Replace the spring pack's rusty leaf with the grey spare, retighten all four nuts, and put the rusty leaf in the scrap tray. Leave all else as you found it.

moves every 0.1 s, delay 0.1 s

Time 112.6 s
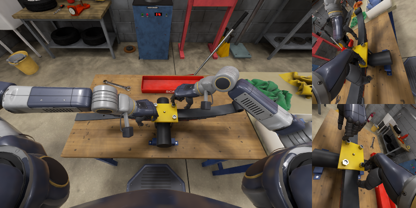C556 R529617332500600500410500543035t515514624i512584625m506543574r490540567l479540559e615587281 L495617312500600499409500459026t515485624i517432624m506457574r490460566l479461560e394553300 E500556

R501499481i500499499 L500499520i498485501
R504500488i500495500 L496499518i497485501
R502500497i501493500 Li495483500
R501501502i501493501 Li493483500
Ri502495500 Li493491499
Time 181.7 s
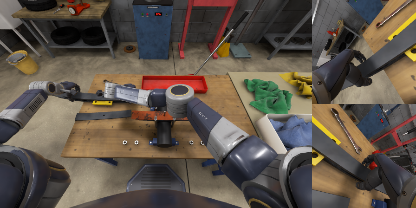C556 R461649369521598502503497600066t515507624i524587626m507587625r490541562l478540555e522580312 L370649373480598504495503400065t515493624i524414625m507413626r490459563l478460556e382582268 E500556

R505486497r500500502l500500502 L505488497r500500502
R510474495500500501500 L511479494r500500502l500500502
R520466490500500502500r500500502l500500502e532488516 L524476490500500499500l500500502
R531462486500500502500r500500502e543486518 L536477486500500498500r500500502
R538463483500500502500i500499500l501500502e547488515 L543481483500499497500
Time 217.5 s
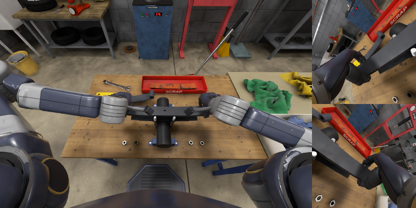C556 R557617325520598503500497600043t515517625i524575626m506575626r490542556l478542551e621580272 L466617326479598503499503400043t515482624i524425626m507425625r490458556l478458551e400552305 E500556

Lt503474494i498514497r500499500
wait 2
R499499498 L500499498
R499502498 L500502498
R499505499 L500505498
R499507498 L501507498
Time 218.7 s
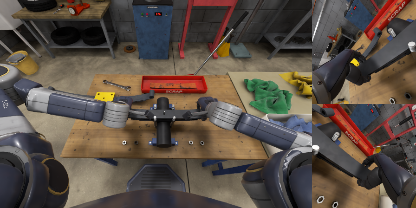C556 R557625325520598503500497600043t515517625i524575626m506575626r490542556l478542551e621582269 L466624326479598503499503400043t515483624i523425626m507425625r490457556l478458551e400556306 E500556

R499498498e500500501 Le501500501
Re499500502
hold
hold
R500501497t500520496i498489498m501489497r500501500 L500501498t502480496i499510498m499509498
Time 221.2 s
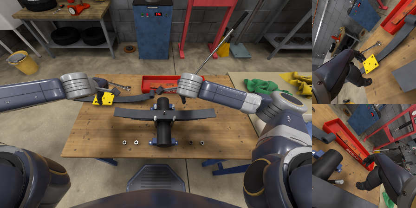C556 R532617350525597503501497600065t515507624i524587626m506587625r490540566l479539560e596579307 L431613346476597504497503400065t515493624i524413626m507413626r490460566l478461560e379542274 E500556

R467504519501500499500 L451510517501500502500e492503477
R467506517501500499500 L451511516501500502500e495504483
R468507515501500499500 L452513516e495505485
R468508513501500498500 L452513516500501502500e497506491
R468509512 L452513516e498504495
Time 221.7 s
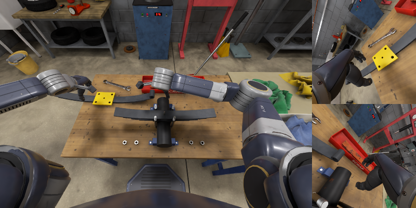C556 R514621360528596503501496600065t515507624i524587626m506587625r490540566l479539560e577578317 L403620356473596504496503400065t515493624i524413626m507413626r490460566l478461560e377544264 E500556

R468510511500500499500 L452514515501500502500e499506500
R468511509500500499500 L453515515501500502500e499508502
R468512507501500499500 L453515515501501502500e501507508
R469514506501500499500 L453514515501501502500
R469515506500501499500 L453514515
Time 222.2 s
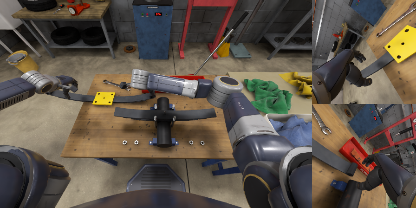C556 R496627366531595503502496600065t515507624i524587626m506587625r490540566l479539560e557578321 L376629365470595505495504400065t515493624i524413626m507413626r490460566l478461560e377547266 E500556

R470517505500501499500 L453515515500500502500
R472520503501500499500 L454516515500500503500
R476523502501500499500 L460518513
R481522501501500499500e473503494 L468518510501501502500e506531513
R490513500 L482511505
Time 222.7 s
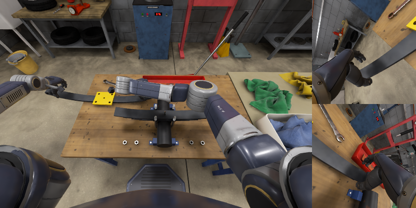C556 R481639368534594503503496600065t515507624i524587626m506587625r490540566l479539560e539581318 L352639373468594505495504400065t515493624i524413626m507413626r490460566l478461560e379562272 E500556

R497504499500500500500 L495503501
hold
hold
hold
hold
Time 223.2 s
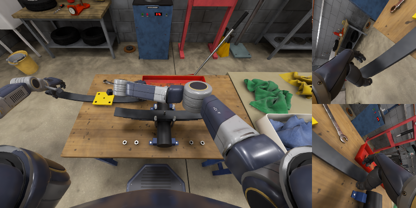C556 R480640368534594503503496600065t515507624i524587626m506587625r490540566l479539560e538581318 L351640373467594506494504400065t515493624i524413626m507413626r490460566l478461560e379564273 E500556

R502510500 L502510499
R504519500 L504519499
R504519499 L504518500
R502513499 L502513499
R501510499 L501509498
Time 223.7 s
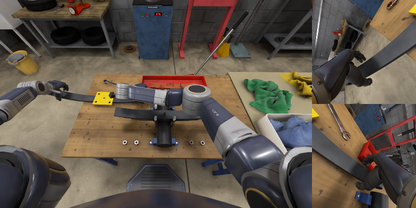C556 R481648368534594503503496600065t515507624i524587626m506587625r490540566l479539560e537585316 L351649373467594506494504400065t515493624i524413626m507413626r490460566l478461560e380569274 E500556

R501508499 L501507499
R501504499 L502503499
hold
hold
hold
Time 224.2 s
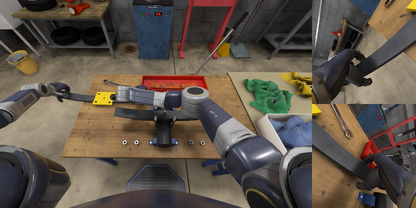C556 R481651368534594503503496600065t515507624i524587626m506587625r490540566l479539560e537586315 L351651373467594506494504400065t515493624i524413626m507413626r490460566l478461560e381571275 E500556

hold
L501499499
Rt500505500i500496500m500495500 Lt500495500i500504500m500505500
hold
Ri500496500m500495500 Lt500495500i500504500m500505500
Rt500504500i500496500m500495500 Lt500495500i500504500m500506500
Rt500504500i500495500m500495500 Li500505500m500506500
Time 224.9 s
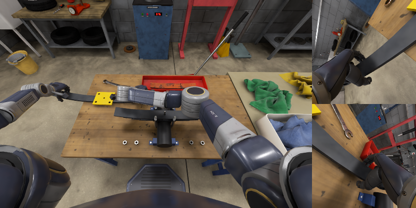C556 R481651368534594503503496600056t515512624i524583626m506582625r490540566l479539560e537586315 L351651373467594506494504400056t515489624i524417626m507418626r490460566l478461560e381571275 E500556

Rt500504500i500495500m500495500 Lt500496500i500505500m500506500
Rt500504500i500495500m500495500 Lt500496500i500505500m500506500
Rt500504500i500495500m500495500 Lt500496500i500505500m500506500
Rt500504500i500494500m500495500 Lt500496500i500505500m500502499
Rt499500500i500494500m500501500 Lt500496500i500506500
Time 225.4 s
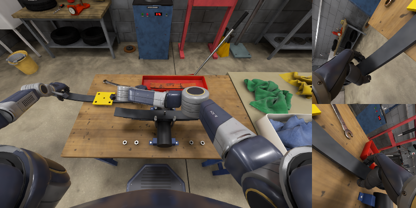C556 R481651368534594503503496600043t515517625i524575626m506575625r490540566l479539560e537586315 L351651373467594506494504400042t515483624i524425626m507427626r490460566l478461560e381571275 E500556

Rt500505499i499497499m500498499 Lt500495499i500503499m500505498
Rt501518496i499492498m500492497r500500497l500501498 Lt501482496i499508498m499511497r500500497l501499498
Rt503530492i498486497m500486496l501500497 Lt502471492i498514497m499517495
Rt503532490i498484496m500485495r500500497 Lt503469491i498516496m499517494r500500497l501499497
R501496499t503531491i498482496m500485496r500500497l501501498 L502494499t503470491i499517496m500516494r500500497l501500497
R500492500i498482496r500500497l501500498 L503490500t502472491i499518496m500514495r500500497
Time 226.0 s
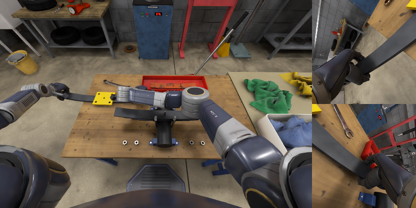C556 R482652367534594502503497600033t515523623i523572625m506569624r490540563l479539557e538586315 L351652373467594505495503400029t516475623i523428625m506433624r490460563l479460557e381571274 E500556

R500487500r500500497l500500498 L503486500r500500497l500500498
R500484500t502529491r500500497l500500498 L504482500i498517496m499512496r500500497l500500498
R499480500 L504478500e499487501
R499477499t502530490i499483495m499489495r500501497l500501498 L503475500t502471490i498516496m499513495r500499497l500499498e499487502
R499478498 L503475500e499492503
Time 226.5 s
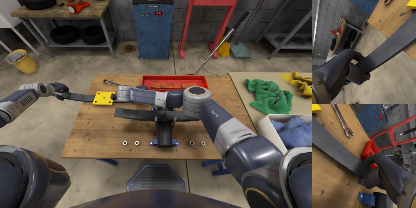C557 R483650366534594501503498600032t516523624i523572625m507568625r490540559l479540554e540585314 L352651371467594504495502400030t516477624i524429625m506434624r490460559l479460554e381568272 E500556

R498476498 L505474499
Ri498484496r499501499l500501498 L504478500r500499499l500499498
R497484500502499501500
hold
Rr500501499 Lr499499499
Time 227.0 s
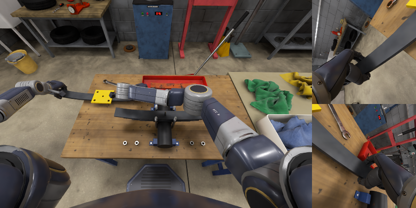C557 R482647366534594501503497600032t516523624i524571625m506567624r490541557l478541551e540584315 L352647371467594504495502400030t517477624i524429625m506435624r490459557l478459551e380566272 E500556

Le501510500
Le502519496
R498486500 Le503520497
Le506521500
Le506518502
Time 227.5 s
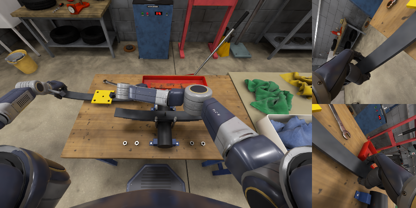C557 R483647366534594501503497600032t516523624i524571625m506567624r490542556l478541551e540584315 L352647371467594504495503400030t517477624i524429625m506435624r490458556l478459551e381573269 E500556

Le505517501
hold
hold
hold
R499482499 L506480500
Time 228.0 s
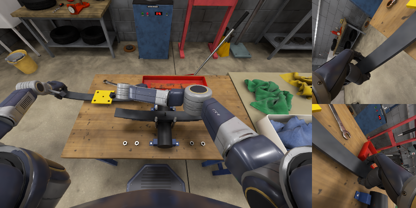C557 R482647366534594501503497600032t516523624i524571625m506567624r490542556l478541551e540584315 L352647371467594504495502400030t517477624i524429625m506435624r490458556l478459551e382579268 E500556

R501476498 L507475499
R505470497 L511469498e495487500
R510468494e511490506 L516465495e494484497
R517465492e518490507 L523462492e494483493
R523463490e524490507 L529462489e494483490
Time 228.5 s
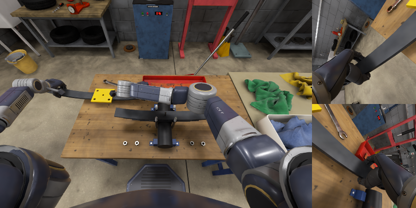C557 R486640364534594501503497600032t516523624i524571625m506567624r490542556l478541551e547582317 L356640369467594504495503400030t517477624i524429625m506435624r490458556l478459551e379573263 E500556

R529462487e530490506 L536460486502500500500e494483488
R534461484e534489504 L540459484e495482488
R537460483502499501500e537489502 L544458483e496482489
R539460483e537488500 L545459482502500501500e497483491
R539462483501499500500e537488497 L546460481e497484495
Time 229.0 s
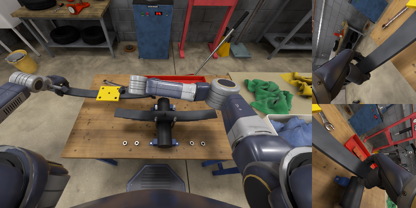C557 R504625357533594502502497600032t516523624i524571625m506567624r490542556l478541551e568579318 L373625361467594504496503400030t517477624i524429625m506435624r490458556l478459551e376565254 E500556

R539462482e536488495 L546461481501500500500e498484496
R540464482e537489492 L547462480e498485501
R541465481e538488490 L548464480501500500500e498485503
R542467481502499500500e542482487 L549467479502500500500e499486507
R543469481e542463486 L549469479502500500500e500484511
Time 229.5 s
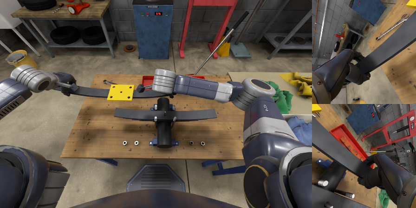C557 R524613349534594502501497600032t516523624i524571625m506567624r490542556l478541551e585576314 L393613352467594504497503400030t517477624i524429625m506435624r490458556l478459551e375560252 E500556

R543474479501499500500e544462480 L550473478e501485515
R544479478e543478471 L551477477501500500500e502488521
R545484478e542491463 L551482476e504492527
R545487478e541496456 L551487476e506494532
R543489478e537496452 L550489477e509494538
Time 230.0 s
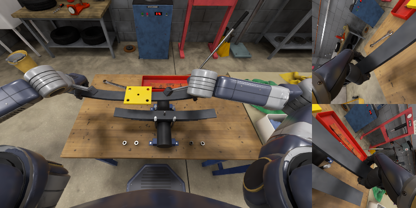C557 R549605339534594503500497600032t516523624i524571625m506567624r490542556l478541551e609564299 L418605340467594503498503400030t516477624i524429625m506435624r490458556l478459551e375555259 E500556

R540490479502499500500e533496448 L547489478
R535490481e526497449 L542489479502500500500
R530489483e519498452 L536489482
R523490486 L530491485501500500500
R518492489e507506468 L524493488
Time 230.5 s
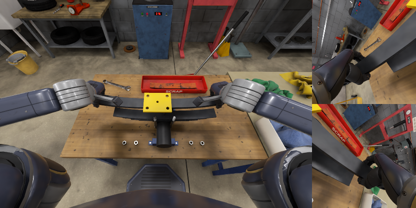C557 R571605328533594503500497600032t516523624i524571625m506567624r490542556l478541551e626565265 L441605329466594504498503400030t517477624i524429625m506435624r490458556l478459551e381554282 E500556

R511495493501498500500e503509478 L517496492
R504496496e501505489 L511497496
R500494498e500500498 L506495498
hold
L503491499
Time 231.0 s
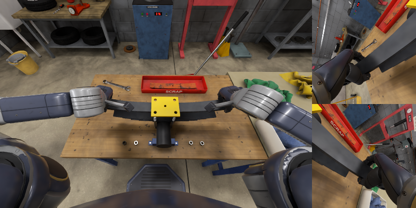C557 R577607325533594502499498600032t516523624i524571625m506567624r490542556l478541551e627569256 L446607326466594503499502400030t517477624i524429625m506435624r490458556l478459551e385555288 E500556

hold
hold
R496492498 L503493499
R496494498 L503495499
R496496497502500500500 L503496498
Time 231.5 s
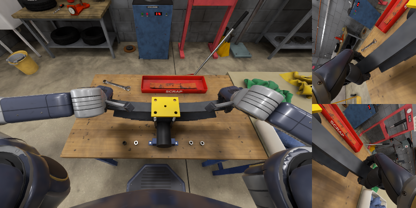C557 R577608325533594502499498600032t516523624i524571625m506567624r490542556l478541551e627569256 L446608326466594503499502400030t516477624i524429625m506435624r490458556l478459551e385555288 E500556

R496496497 L503496498
R496496498 L502496499
R496496498 L502496499
R496495498 L503496499
R496495498 L503496499
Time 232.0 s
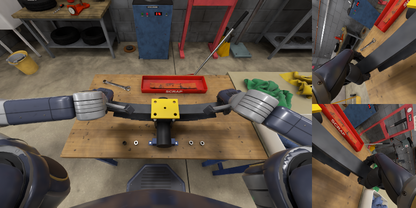C557 R577610324534594502500498600032t516523624i524571625m506567624r490542556l478541551e627571255 L446610325466594503499502400030t516477624i524429625m506435624r490458556l478459551e385556288 E500556

hold
hold
hold
R496492498 L503493499
R496494499 L503495499
R496495499 L503496499
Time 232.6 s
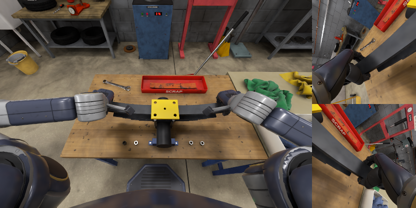C557 R577612324534594502500498600032t516523624i524571625m506567624r490542556l478541551e627571255 L446612325466594503499502400030t516477624i524429625m506435624r490458556l478459551e385557288 E500556

R496495499 L503495499
R496496499 L503495499
R496496499 L503496499
R496495499 L503496499
R496494499 L503495500
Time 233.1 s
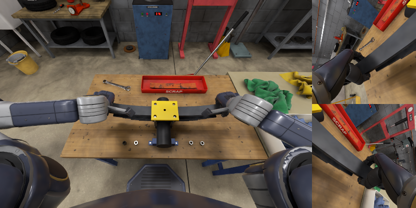C557 R577615324534594502500498600032t516523624i524571625m506567624r490542556l478541551e627573254 L446614325466594503499502400030t516477624i524429625m506435624r490458556l478459551e385559288 E500556

hold
L503492499
hold
R496491499
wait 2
R497493499 L503494500
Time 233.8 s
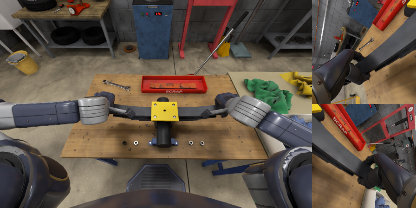C557 R577615324534594502500497600032t516523624i524571625m506567624r490542556l478541551e627573254 L446615325466594503499502400030t516477624i524429625m506435624r490458556l478459551e385559288 E500556

R497496499 L503497500
R496498499e501502502 L503498499
R496498499e500501503 L503498499
R496498499e501502502 L503499499
R496498499e501501503 L503499499
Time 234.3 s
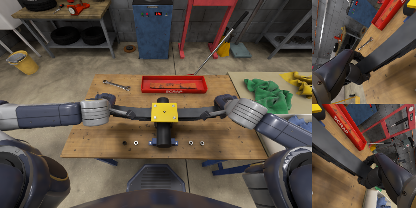C557 R577619324534594502500497600032t516523624i524571625m506567624r490542556l478541551e626575252 L446619325466594503499502400030t516477624i524429625m506435624r490458556l478459551e385561288 E500556

R496495499e501500504 L503496500
Re501499504
L503493499
hold
R497500499t502522494i498488497m500492497r500501500 L502499499t502478494i499512497m500510496r500499500
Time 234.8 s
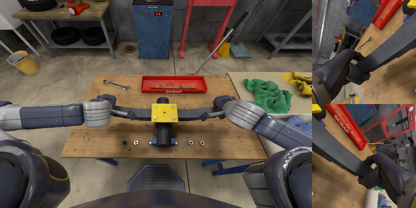C556 R577620324534594503500497600031t516524624i524571625m506567624r490542556l478541551e626575253 L446620326466594503499503400029t516476624i524429625m506435624r490458556l478459551e385562288 E500556

Rt501508498i499496499m500497499 Lt501492499i500504500m500503499
Rt500497500i500502500m500503501r500499500 Lt500502501i500498501m500498501r500501500
R498496500t500494500i501503500m500505501r500499500 Lt500504500i500497500m500496501r500501500
R498496500t501494501i501503501m500505501 L502497500501501500500t500504500i500497500m500496500
Rt501495500i500504500m500505500 Lt501504500i500496500m500495500
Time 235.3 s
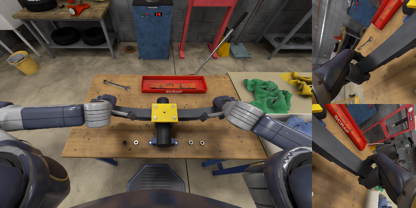C556 R577621325533594504499496600035t515522623i524574625m506569624r490542556l478541551e626576254 L447621326466594504498503400033t515478624i524427625m506433625r490458556l478459551e386562289 E500556

Rt500487501i500512500m500515500r500500503l500500503 Lt500512500i500487500m500484500r500500503l500500503
Rt500487501i500512500m500519500r500499504l500499503 Lt500514500i500486500m500478499r500501504l500501503
Ri500508500m500514500r500499507l501498506 Lt500511500i500491500m500484500r500501507l501502506
Rt500496500m500505500l500499504 Lt500505500m500494500l500501504
Rm500499501r500499504l500500503 Lm500501501r500501504l500500503
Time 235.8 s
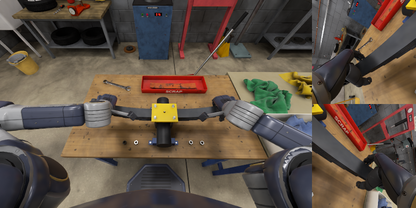C556 R576620325534594504499496600065t515507625i524586625m506588625r490541562l479540556e626576254 L447620327466594505498504400065t515493624i524413626m506411625r490459562l478460555e386562290 E500556

Rr500500502l500500502 Lr500500502l500500502
R500497499r500500502 L499497499r500500502
R500486500 L499486499m500501500
R500475502500499501500l500500501e503486506 L500474501500501499500l501500501
R500468510499496504500e504482505 L500467510499504496500r500500501
